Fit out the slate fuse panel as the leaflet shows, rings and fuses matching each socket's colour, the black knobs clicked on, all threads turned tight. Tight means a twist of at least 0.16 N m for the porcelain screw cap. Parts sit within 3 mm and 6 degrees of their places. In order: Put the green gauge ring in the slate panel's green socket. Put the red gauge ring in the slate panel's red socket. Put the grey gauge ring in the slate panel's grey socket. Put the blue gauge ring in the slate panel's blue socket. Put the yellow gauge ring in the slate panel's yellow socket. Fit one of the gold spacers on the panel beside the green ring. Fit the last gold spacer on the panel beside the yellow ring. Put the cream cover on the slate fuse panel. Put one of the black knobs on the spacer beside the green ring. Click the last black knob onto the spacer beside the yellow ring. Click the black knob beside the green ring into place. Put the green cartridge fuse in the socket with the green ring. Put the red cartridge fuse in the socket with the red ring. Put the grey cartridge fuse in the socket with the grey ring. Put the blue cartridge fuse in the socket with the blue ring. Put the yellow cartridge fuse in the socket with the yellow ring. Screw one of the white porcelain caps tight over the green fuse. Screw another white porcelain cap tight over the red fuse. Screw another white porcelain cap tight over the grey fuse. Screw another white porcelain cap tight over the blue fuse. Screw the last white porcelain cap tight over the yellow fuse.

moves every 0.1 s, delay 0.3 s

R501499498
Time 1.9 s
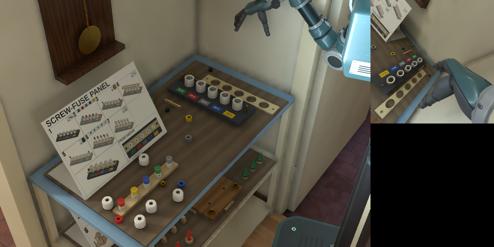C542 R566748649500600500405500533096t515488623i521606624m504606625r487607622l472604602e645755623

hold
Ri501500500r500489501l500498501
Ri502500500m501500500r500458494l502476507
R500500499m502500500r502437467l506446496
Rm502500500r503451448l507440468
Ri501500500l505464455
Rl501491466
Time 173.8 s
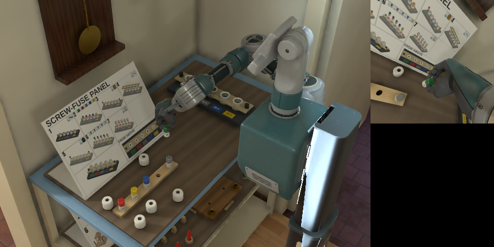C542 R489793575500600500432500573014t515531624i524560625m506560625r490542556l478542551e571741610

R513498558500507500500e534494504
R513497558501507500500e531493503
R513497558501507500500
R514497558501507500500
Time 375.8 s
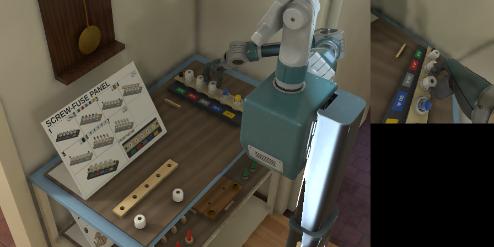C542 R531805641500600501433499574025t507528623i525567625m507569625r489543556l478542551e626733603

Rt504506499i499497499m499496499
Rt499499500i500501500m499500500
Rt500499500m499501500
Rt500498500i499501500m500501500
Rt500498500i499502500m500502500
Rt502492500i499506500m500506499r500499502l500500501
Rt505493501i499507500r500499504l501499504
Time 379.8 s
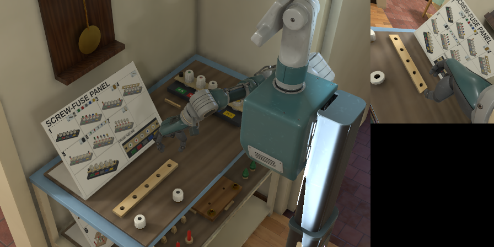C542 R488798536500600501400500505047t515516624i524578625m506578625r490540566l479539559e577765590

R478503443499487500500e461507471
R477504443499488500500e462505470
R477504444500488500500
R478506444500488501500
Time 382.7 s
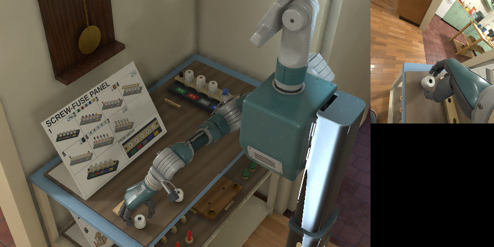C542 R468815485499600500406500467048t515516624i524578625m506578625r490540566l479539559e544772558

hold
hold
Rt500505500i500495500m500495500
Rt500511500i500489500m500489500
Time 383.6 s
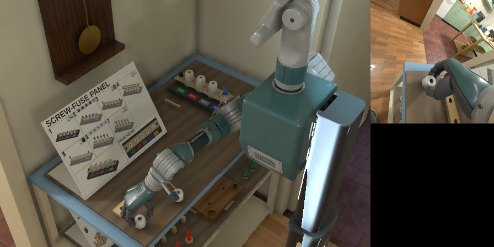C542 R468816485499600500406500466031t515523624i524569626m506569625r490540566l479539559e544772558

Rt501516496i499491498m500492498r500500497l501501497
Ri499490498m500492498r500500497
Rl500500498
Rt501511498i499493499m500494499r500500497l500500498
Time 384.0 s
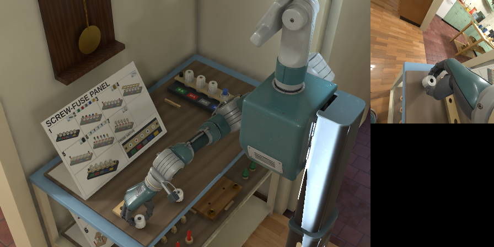C542 R468816485499600500406500466028t515526624i524569625m506568624r490540563l479539556e544772558

Rl500500498
Rr500501497l500501498
R501499499l500501498
R501490499
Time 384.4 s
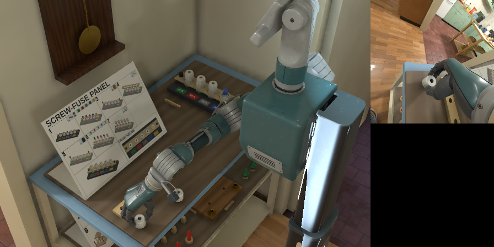C542 R468815485499600500406500466028t515525624i524568625m506568625r490540559l479540553e544772558

R502481502r500501498l500501499
R507475514500497500500
R515476528500493500500
R521478542500489500500t502513497i499493498m500494498r500501499
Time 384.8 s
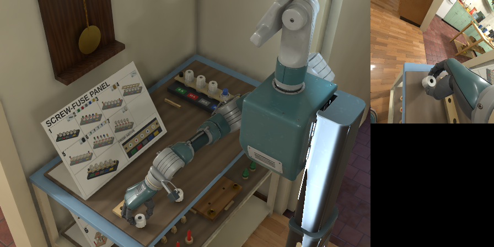C542 R469811486499600500406499466028t515525624i524568625m506568625r490542557l478541551e544771559

R525483548500488500500t502515496i499492498m499493497
R526488551500487500500t502517496i499491498
R527491551500487499500t502519495m500492497e533476550
R527493551500486499500t502520494i499489497m500491497e535472547
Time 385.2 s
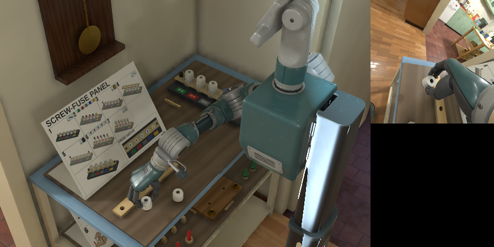C542 R477803503499600500412499453028t515525624i524568625m506567625r490543556l478541551e551766575

R526493551500486499500
R526493551500487500500
R526493551500487500500
R527493551500487499500
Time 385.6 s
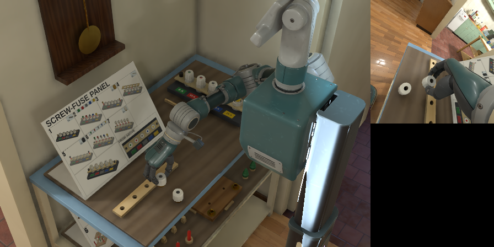C542 R488800524499600500423500437027t515526624i524568625m506567625r490543556l478541551e565756594

R526493551500487499500
R526493550500487499500
R526493551500486500500
R526493551500486500500
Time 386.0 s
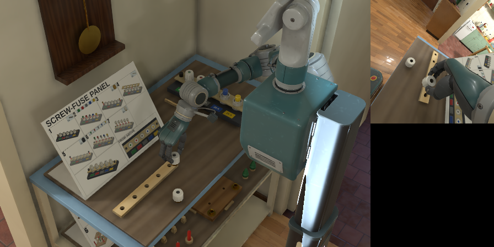C542 R498798545499600500435500424027t515526624i524568625m506567625r490543556l478541551e581745604

R526493551500487500500
R526493550500487499500
R526493550500486499500e522484504
R526493550500486500500e518485503
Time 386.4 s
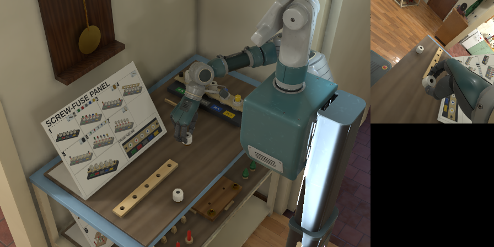C542 R509795566499600500450499413027t515526624i524568625m506567625r490543556l478541551e595738608

R526493550500487500500
R526493550500487499500
R526493551500486499500
R526493551501486500500
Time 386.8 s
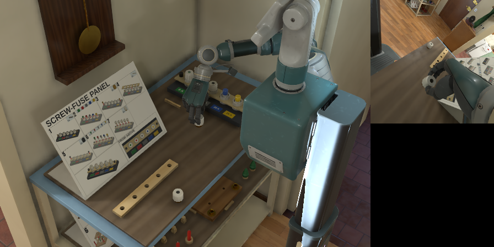C542 R518793584499600500465499406027t515526624i524568625m506567625r490543556l478541551e604732610

R526493551501487500500
R526493550501487499500e497493502
R527495550501487499500e493493503
R526498551501486499500e488495503
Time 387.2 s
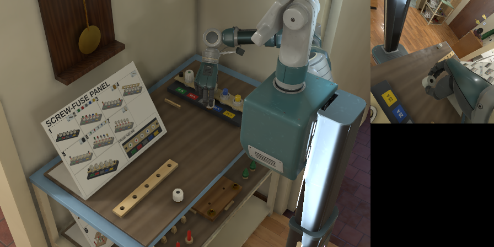C542 R528790605498600499483499402027t515526624i524568625m506567625r490543556l478541551e607729610

R526503549501487499500e486500502
R520509539501490499500e483503502
R514514526501493499500e485504501
R507510512501496499500
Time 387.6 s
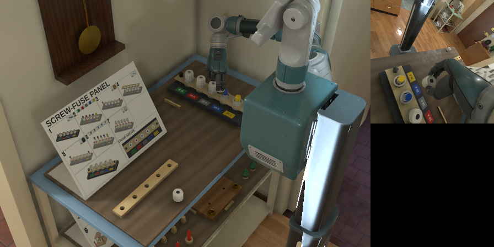C542 R538789626499600499501499400027t515526624i524568625m506567625r490543556l478541551e604727611

R502504503
hold
R500500498
hold
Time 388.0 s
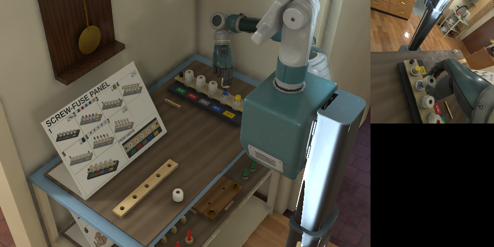C542 R542793633499600499507499400027t515526624i524568625m506567625r490543556l478541551e600728611

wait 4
R499498498
hold
hold
hold
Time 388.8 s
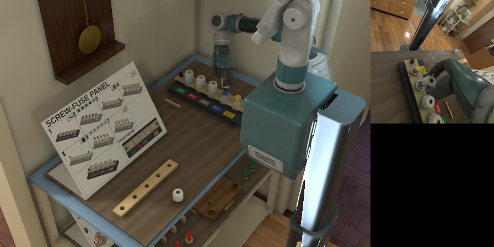C542 R542793633500600499507499400027t515526624i524568625m506567625r490543556l478541551e600728611

R500504498
R500509498
R500513498
R500513499
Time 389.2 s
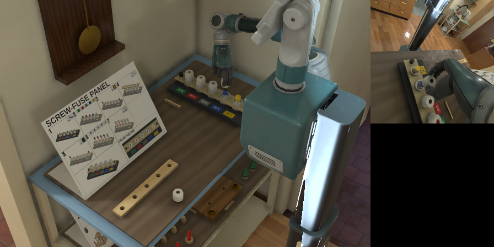C542 R542794633500600499507499400027t515526624i524568625m506567625r490543556l478541551e600728611

R500513499t502519495i498488497
R500511499
R500509498
R501507498
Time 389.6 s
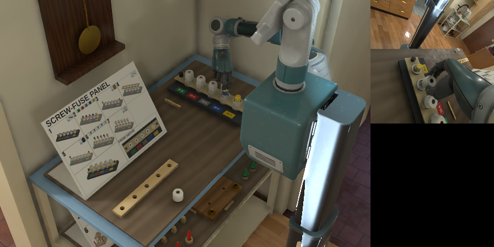C542 R542800633500600499507499400027t515526624i524568625m506567625r490543556l478541551e598731610

R501504498
hold
hold
hold
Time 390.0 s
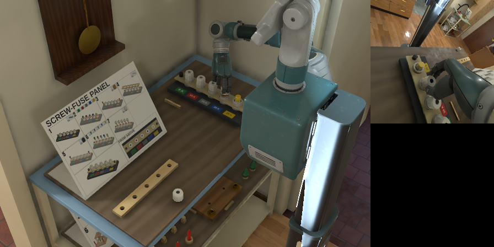C542 R542802633500600499507499400027t516526624i524568625m506567625r490543556l478541551e598732610

R499501499
R499502499
hold
R500502499
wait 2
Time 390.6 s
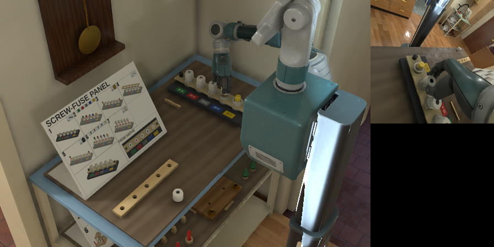C542 R542803633500600499507499400027t516526624i524568625m506567625r490543556l478541551e597732610

R500502499501521500500
R500502499501542500500
R500502500500554501500e544495495
R500502500500555501500
R500502499500556500500
R500501499500556500500
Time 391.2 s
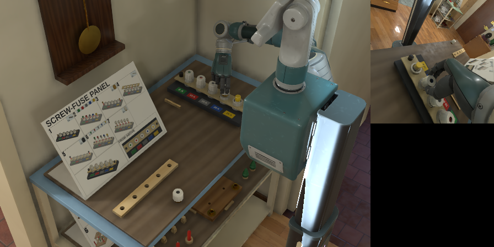C542 R542803633500600500472500404027t516526624i524568625m506566624r490543556l478541551e608731609

R500501499500555501500
R500502499501553501500
R500502499501545500500
R500502499500536500500
